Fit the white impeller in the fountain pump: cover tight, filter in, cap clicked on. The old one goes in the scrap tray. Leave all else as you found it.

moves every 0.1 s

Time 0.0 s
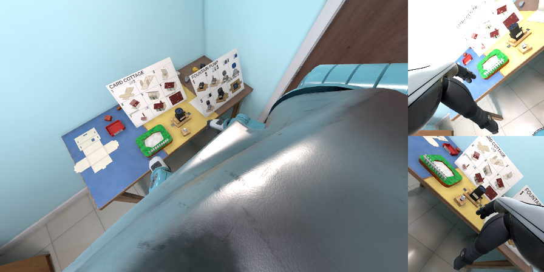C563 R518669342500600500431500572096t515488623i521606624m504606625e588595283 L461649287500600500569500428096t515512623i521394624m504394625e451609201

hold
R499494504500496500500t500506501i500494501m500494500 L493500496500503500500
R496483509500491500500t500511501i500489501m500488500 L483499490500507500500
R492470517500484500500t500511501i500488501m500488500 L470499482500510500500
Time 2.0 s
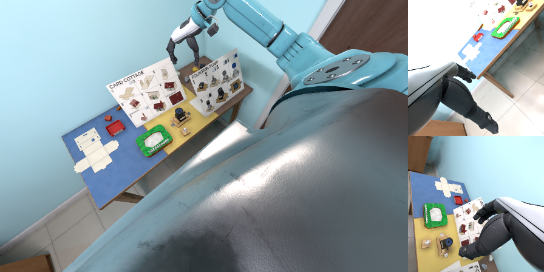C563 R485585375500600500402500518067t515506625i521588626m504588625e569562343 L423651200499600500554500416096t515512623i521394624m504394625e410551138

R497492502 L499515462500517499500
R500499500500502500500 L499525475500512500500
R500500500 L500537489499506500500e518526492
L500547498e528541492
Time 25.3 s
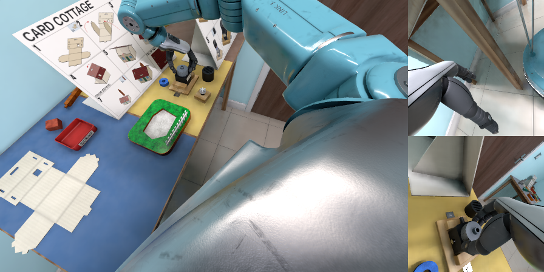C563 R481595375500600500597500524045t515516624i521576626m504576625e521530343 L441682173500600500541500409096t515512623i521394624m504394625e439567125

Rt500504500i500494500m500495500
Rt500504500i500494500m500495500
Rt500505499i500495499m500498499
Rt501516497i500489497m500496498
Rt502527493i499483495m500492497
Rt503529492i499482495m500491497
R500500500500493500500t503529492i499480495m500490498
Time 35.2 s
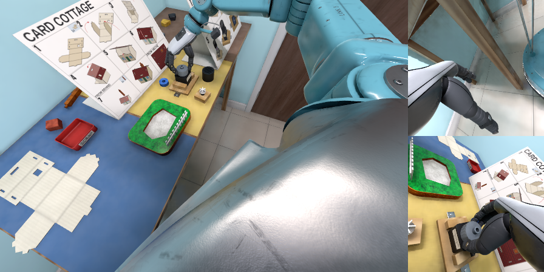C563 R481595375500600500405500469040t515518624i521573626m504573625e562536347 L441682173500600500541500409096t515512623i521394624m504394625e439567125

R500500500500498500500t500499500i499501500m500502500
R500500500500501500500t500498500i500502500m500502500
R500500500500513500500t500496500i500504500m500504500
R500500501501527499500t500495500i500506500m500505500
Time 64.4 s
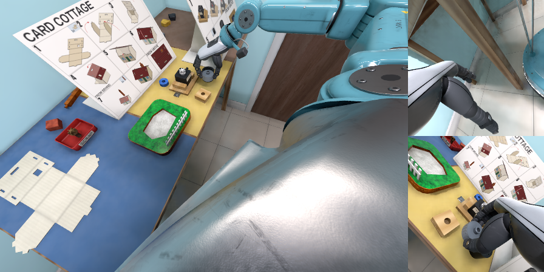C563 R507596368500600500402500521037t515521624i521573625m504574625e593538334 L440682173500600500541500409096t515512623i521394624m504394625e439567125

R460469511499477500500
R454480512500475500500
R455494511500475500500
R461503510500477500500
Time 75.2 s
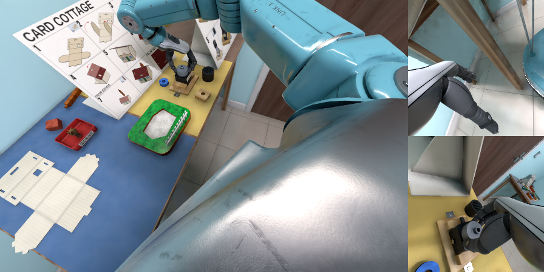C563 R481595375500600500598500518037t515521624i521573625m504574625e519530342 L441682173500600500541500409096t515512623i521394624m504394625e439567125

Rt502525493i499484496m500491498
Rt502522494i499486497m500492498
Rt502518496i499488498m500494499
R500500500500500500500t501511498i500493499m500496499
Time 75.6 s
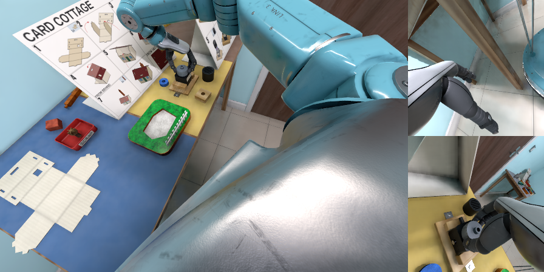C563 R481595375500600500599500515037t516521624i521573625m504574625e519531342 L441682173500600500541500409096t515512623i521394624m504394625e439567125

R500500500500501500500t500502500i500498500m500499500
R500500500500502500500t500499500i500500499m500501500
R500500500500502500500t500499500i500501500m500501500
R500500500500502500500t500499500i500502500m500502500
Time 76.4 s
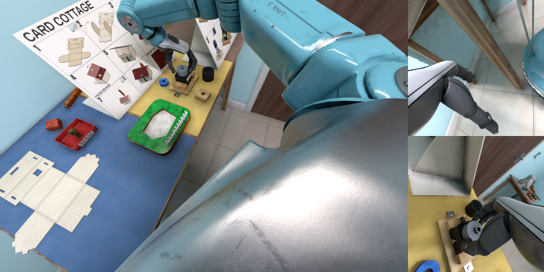C563 R481595375500600500596500529051t515514624i522579625m504580625e520530343 L441682173500600500541500409096t515512623i521394624m504394625e439567125

R500500499500457500500
R500500499500450500500
R499500499500447500500e539485508
R500500499500447500500
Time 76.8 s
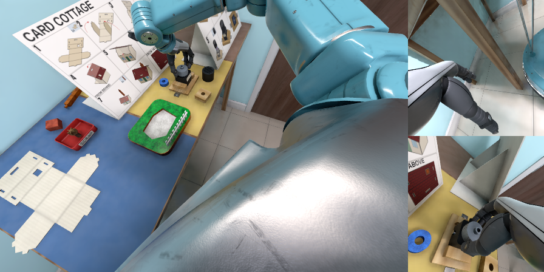C563 R480595375501600500552499586051t515514624i522579625m504580625e533524346 L441682173500600500541500409096t515512623i521394624m504394625e439567125

R500500498499446500500
R501500498499446501500e550495502
R501500499500446501500
R501500499500446500500
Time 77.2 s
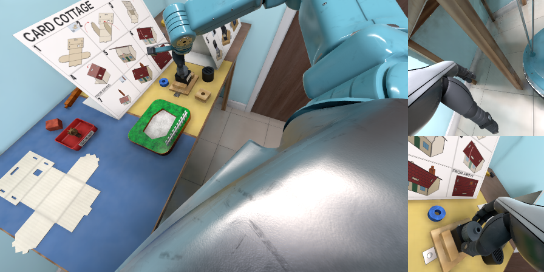C563 R480595374501600500475500597051t515514624i522579625m504580625e553522347 L441682173500600500541500409096t515512623i521394624m504394625e439567125

R501501499499447500500
R502500500499450501500
R502499501499456501500
R501499501500462501500
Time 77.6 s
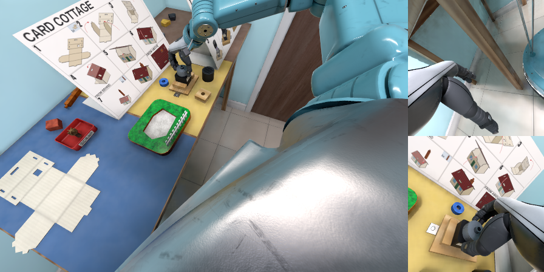C563 R481595374501600500418501558051t515514624i522579625m504580625e568525345 L440682173500600500541500409096t515512623i521394624m504394625e439567125

R500500502500466501500
R501500502500467500500e501512501
R501500502500466500500e499520502
R501501501500466500500e494523503
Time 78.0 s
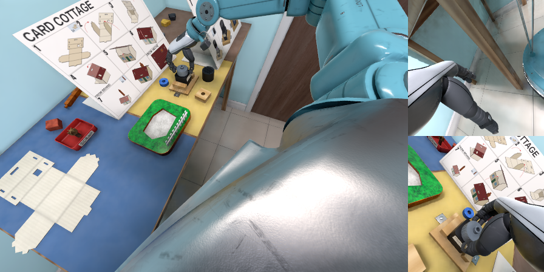C563 R481595374501600500401501512051t515514624i522579625m504580625e569529345 L441682173500600500541500409096t515512623i521394624m504394625e439567125

R501500500500467500500
R500499499500471501500
R500500500500483501500
hold
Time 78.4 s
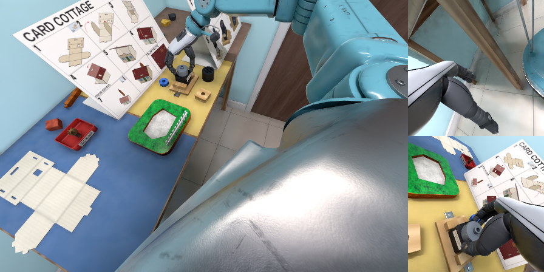C563 R481595374500600500402500480051t515514624i522579625m504580625e565535346 L441682173500600500541500409096t515512623i521394624m504394625e439567125

R500500500
hold
Rt500504500i500497500m500497500
Rt500506500i500495500m500495500
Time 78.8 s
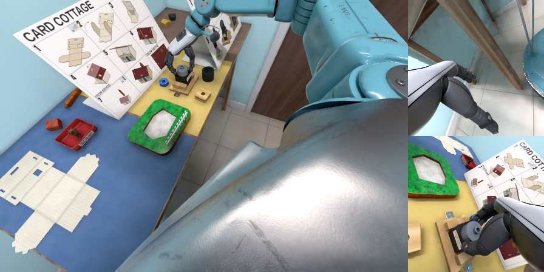C563 R481595374500600500402500480047t515516624i521578625m504578625e565535347 L441682173500600500541500409096t515512623i521394624m504394625e439567125

Rm500495500
Rt500504500i500495500m500495500
Rt500504500i500496500m500495500
Rt500505499m500498499
Rt501516496i499491498m500495498
Rt502526493i499484496m500492497
R500500500500502500500t502528492i499483495m500491497
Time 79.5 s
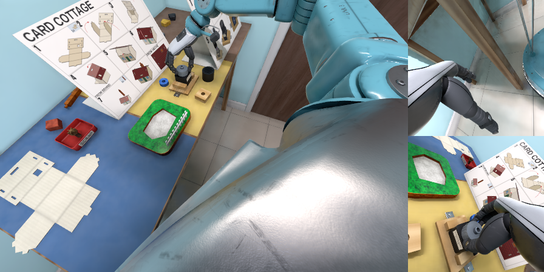C563 R481595374500600500402500480038t516521624i521573625m504574625e565535347 L441682173500600500541500409096t515512623i521394624m504394625e439567125

R500500500500512499500t501519496i499488497m500493498
R500500501500523499500t501518496i499489498
R500500500500530500500m500494499
R500500500500534501500t501520495
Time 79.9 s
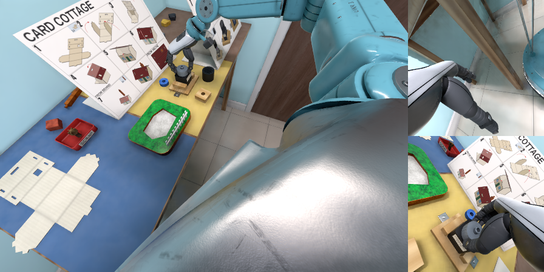C563 R481595374501600500400501508038t515521624i521573625m504574625e569533346 L441682173500600500541500409096t515512623i521394624m504394625e439567125

R500500500500536500500t502524494i500485497m500492498
R500500500500537500500t502526493i500483496m501490497
R500500500500537500500
R499500500500541500500
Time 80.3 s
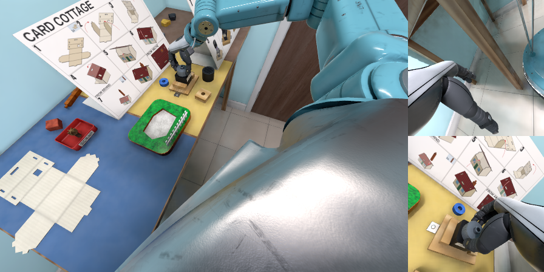C563 R481595374500600500418500557037t515522624i522573625m504574625e570531345 L441682173500600500541500409096t515512623i521394624m504394625e439567125

R499501501500546500500
R499500501500549500500
R499500501500551500500
R499500501500551500500e457500506
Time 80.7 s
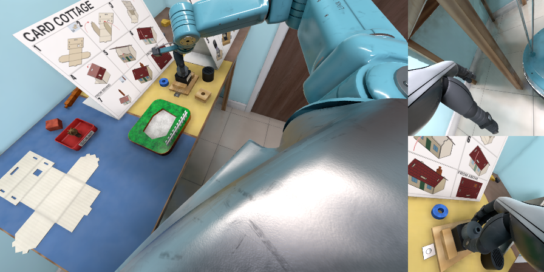C563 R481595374500600500474500597037t515522624i522573625m505574625e559532347 L441682173500600500541500409096t515512623i521394624m504394625e439567125

R499500501500550500500
R500500501500550499500
R500500501500550499500e454503497
R500500501500549500500
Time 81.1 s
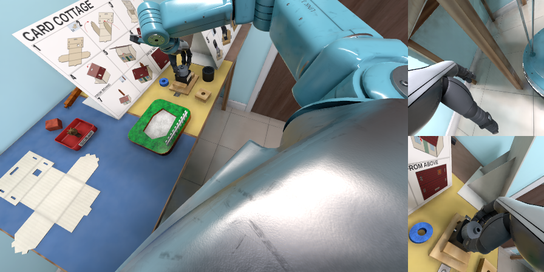C563 R480595375500600500553500585037t515521624i522573625m505574625e540533348 L441682173500600500541500409096t515512623i521394624m504394625e439567125

R500501501500548500500e460502493
R501501500500542499500e464495492
R501500500500534499500t503525493i498484496e471491492
R501500500500521500500t504524493i498485496m500491497
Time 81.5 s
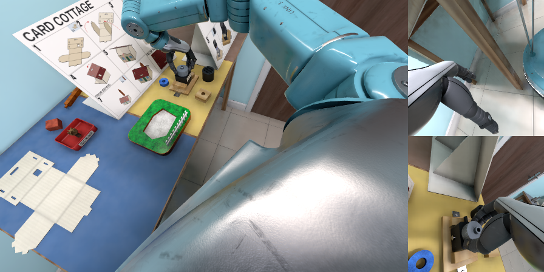C563 R481595375500600500590500543037t514522624i522573625m505574625e526531345 L441682173500600500541500409096t515512623i521394624m504394625e439567125

Rt505526492i498484495m499490497
R500500499
R500500499500500500500i499484496
hold
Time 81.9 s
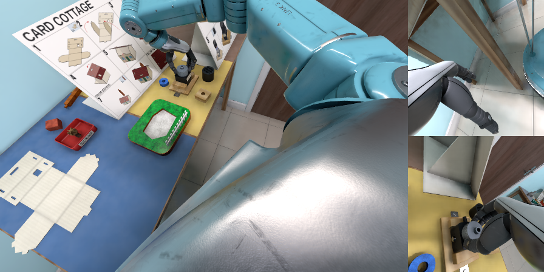C563 R481595375500600500592500539037t514522624i522573625m504574625e524531344 L441682173500600500541500409096t515512623i521394624m504394625e439567125

R500500499500502500500e497497499
R500500499500505500500e495495498
R501500500500507500500e494496498
R501500500499508500500
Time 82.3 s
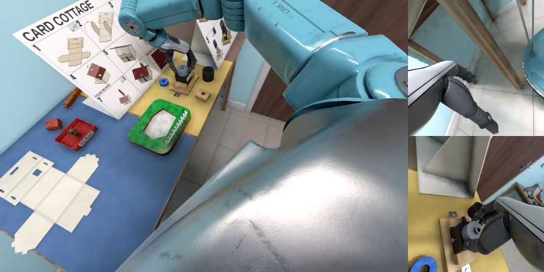C563 R481595375500600500595500532037t514522624i522573625m504574625e522530343 L441682173500600500541500409096t515512623i521394624m504394625e439567125

R500500499499506500500
R500500499500503500500
Rt507526493i498484496
hold
hold
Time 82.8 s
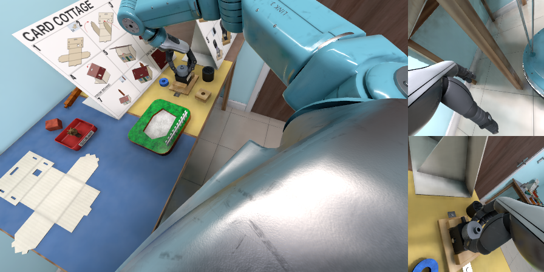C563 R481595375501600500596499528037t513522624i523572625m504574625e521530343 L441682173500600500541500409096t515512623i521394624m504394625e439567125

R501500499500502501500
R501500500500506501500
R500500500499508500500t508526493e493500497
R500500499499508500500
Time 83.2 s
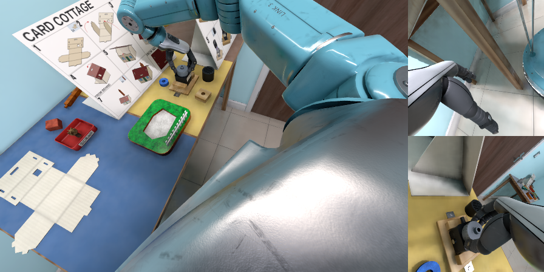C563 R481595375500600500598500522037t512522624i523572625m504574625e520530343 L441682173500600500541500409096t515512623i521394624m504394625e439567125

R500500499500506500500t511526492i497484496
hold
hold
R501500499500502500500t508517496i498489497m500493498
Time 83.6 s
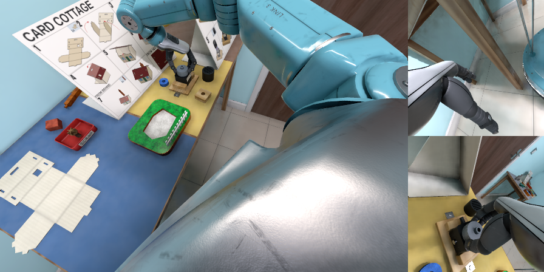C563 R481595376500600500599500517036t511522624i523572625m504574625e519531342 L441682173500600500541500409096t515512623i521394624m504394625e439567125

Rt502504500i500497500m500498500
R500500499499503500500t500499500i500501500m500501500
R500498499t500499500i500502500m500502500
R500491499500500500500t501499500i500502500m500502500e501492500
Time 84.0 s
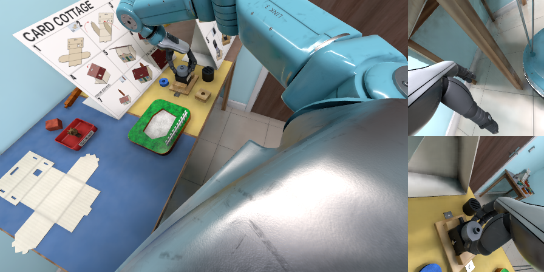C563 R481595375501600499599499514041t511519624i523575625m504576625e518531342 L441682173500600500541500409096t515512623i521394624m504394625e439567125

R500482500501497501500t501498500i500502500m500503500e502483501
R499478500500494501500t502492500i499506500m500506500e503480500
R496479501500490500500t502493500e503481498
R484485501500479500500t503495500i498504500m500502500
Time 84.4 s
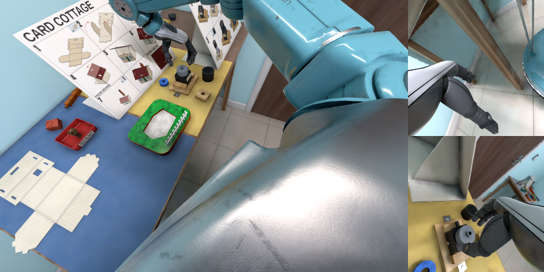C563 R480587376500600500597500523052t512513624i523579625m504581625e519523342 L441682173500600500541500409096t515512623i521394624m504394625e439567125

R471492501500468500500t502499500
R463504500500461499500i499501500
R462517499500460500500t501500500
R466530499500462500500
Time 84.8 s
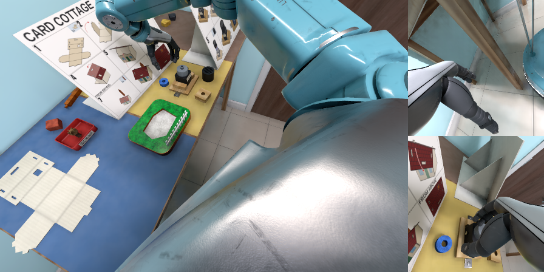C563 R466588376501600500573500568054t514512624i521581625m504581625e515523340 L441682173500600500541500409096t515512623i521394624m504394625e439567125

R473537500500467501500
R484537500500478501500
R494530500500488501500
R499517500
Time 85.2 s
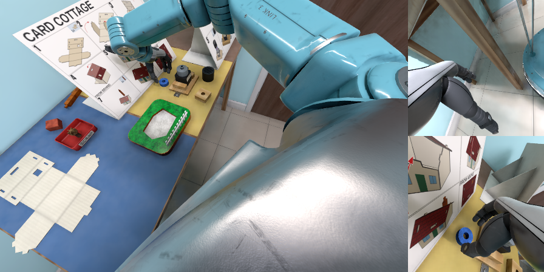C563 R458602376501600500545500589054t515512624i521581625m504581625e514529340 L441682173500600500541500409096t515512623i521394624m504394625e439567125

R501506500
hold
R500500500500500500500
R500500500
R500501500
R500507500
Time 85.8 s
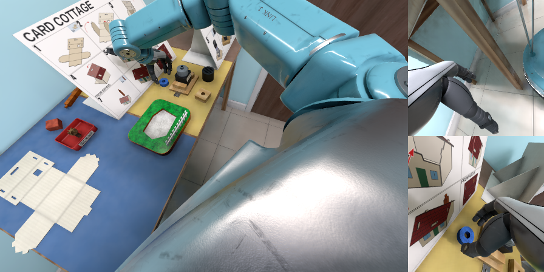C563 R459604376500600500544500590054t515512624i521581625m504581625e515530340 L441682173500600500541500409096t515512623i521394624m504394625e439567125

R500513500
R500514500
R500511500
R500507500
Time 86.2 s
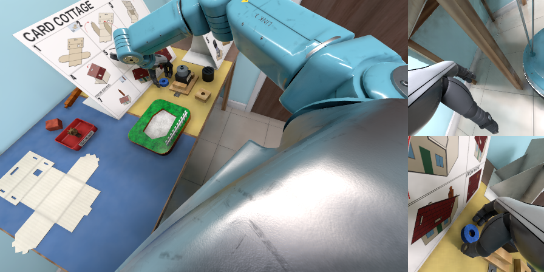C563 R459609376500600500544500590054t515512624i521581625m504581625e514533340 L441682173500600500541500409096t515512623i521394624m504394625e439567125

hold
hold
hold
Rt500506500i500495500m500495500
hold
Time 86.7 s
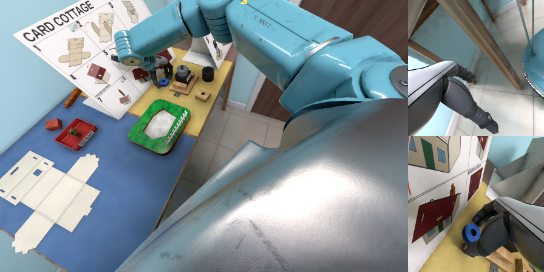C563 R459610376500600500544500590049t515515624i521579625m504578625e514534340 L441682173500600500541500409096t515512623i521394624m504394625e439567125

Ri500495500m500495500
Rt500504500i500495500m500495500
Ri500495500m500495500
Rt500503500i500496500m500495500
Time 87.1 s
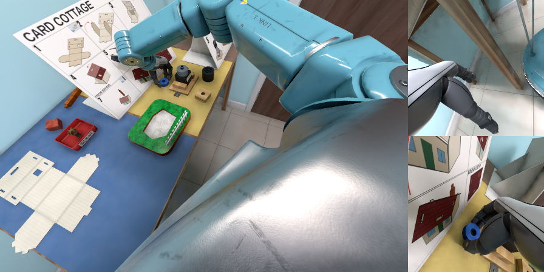C563 R459610376500600500544500590038t515520624i521572625m504572625e514534340 L441682173500600500541500409096t515512623i521394624m504394625e439567125

Rt500503500i500496500m500495500
Rt500503500i500496500m500495500
Rt500499500i500496500m501500500
Rt500502500i500499500m500499500
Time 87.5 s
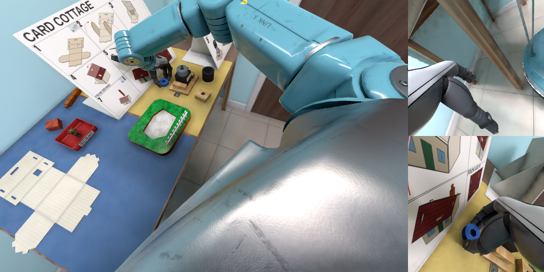C563 R459610376500600500544500590036t515519624i521569625m504570626e514534340 L441682173500600500541500409096t515512623i521394624m504394625e439567125

Rt501507499i500498499m500498499
Rt501512498i500496499m500496499
R500496500t501512498i500494499
R500488500i500493499m500495499e501490500
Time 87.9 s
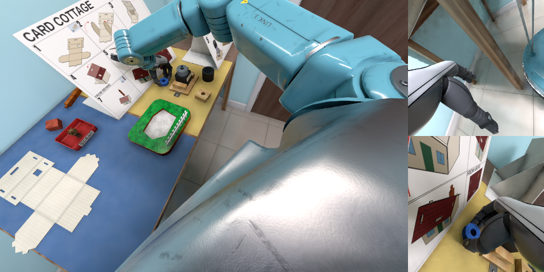C563 R459608376500600500544500590033t515521624i521569625m504570626e514533340 L441682173500600500541500409096t515512623i521394624m504394625e439567125

R501476500500499500500t500511498e507483502
R505466499500497500500e514478505
R515460499500494500500e527473509
R528459498500490500500e542468511
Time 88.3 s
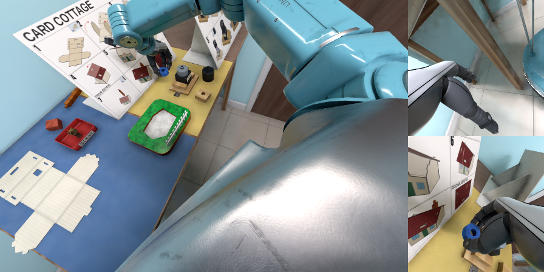C563 R463594375500600500538500592033t515521624i522569625m504569626e520524342 L441682173500600500541500409096t515512623i521394624m504394625e439567125

R535462497500487500500
R534467498500486500500
R529478500499487499500
R525492502499488499500
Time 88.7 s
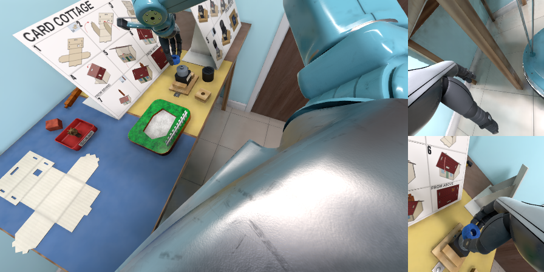C563 R475582375500600500522500598033t515521624i522569625m504569626e540515346 L441682173500600500541500409096t515512623i521394624m504394625e439567125

R519505502499491499500
R511515501500494500500
R504515500500496500500
R501509500
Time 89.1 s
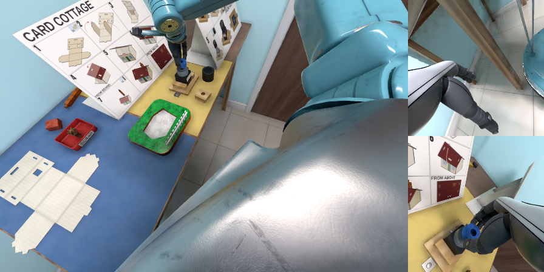C563 R481587375500600500511500599033t515521624i522569625m504569626e548517346 L441682173500600500541500409096t515512623i521394624m504394625e439567125

hold
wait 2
R500501501
R500502501
R500505501
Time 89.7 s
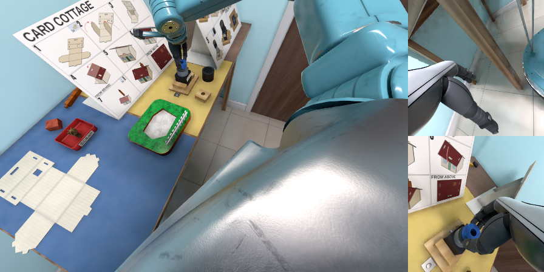C563 R481587375500600500511500599033t515521624i522569625m504569626e548518347 L441682173500600500541500409096t515512623i521394624m504394625e439567125

R500507501
R500507500
R500506500
hold
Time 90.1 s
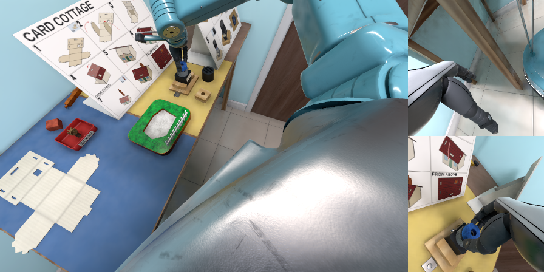C563 R481590375500600500511500599033t515521624i522569625m504569626e548519347 L441682173500600500541500409096t515512623i521394624m504394625e439567125

hold
hold
R500500500500501500500t500506499i499497499m500497499
Rt500501500i500499500m500499500
